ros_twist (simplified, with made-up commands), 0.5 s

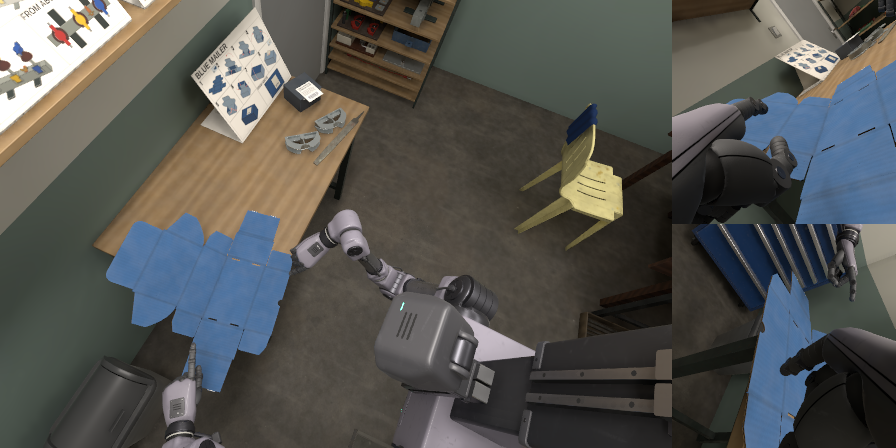R 503 -201 885, 50 -2 -86, 15 99 6, 71, tips 15 -12 123, 26 103 125, 5 44 74, -11 40 66, -27 38 60. L 592 236 886, 30 -37 -88, -53 69 -48, 0, tips 33 -78 96, 30 -143 97, 5 -40 64, -11 -38 58, -27 -36 55. Base. Camera 334 120 1940, 10 -42 -90, -89 -44 10

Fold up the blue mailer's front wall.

right_twist: {linear: {x: 0.164, y: 0.049, z: -0.051}, angular: {x: 0.07, y: 0.43, z: 0.05}}
right_gripper: {position: 0.071}
right_thumb: {thumb_x: 0.000, thumb_y: 0.000, thumb_z: 0.000}
right_index: {index_x: 0.000, index_y: 0.000, index_z: 0.000}
right_middle: {middle_x: 0.000, middle_y: 0.000, middle_z: 0.000}
right_ring: {ring_x: 0.000, ring_y: 0.000, ring_z: 0.000}
right_little: {little_x: 0.000, little_y: 0.000, little_z: 0.000}
left_twist: {linear: {x: 0.000, y: 0.000, z: 0.000}, angular: {x: 0.00, y: 0.00, z: 0.00}}
left_gripper: {position: 0.000}
left_thumb: {thumb_x: 0.000, thumb_y: 0.000, thumb_z: 0.000}
left_index: {index_x: 0.000, index_y: 0.000, index_z: 0.000}
left_middle: {middle_x: 0.000, middle_y: 0.000, middle_z: 0.000}
left_ring: {ring_x: 0.000, ring_y: 0.000, ring_z: 0.000}
left_little: {little_x: 0.000, little_y: 0.000, little_z: 0.000}
cmd_vel: {linear: {x: -0.001, y: -0.001}, angular: {z: 0.000}}
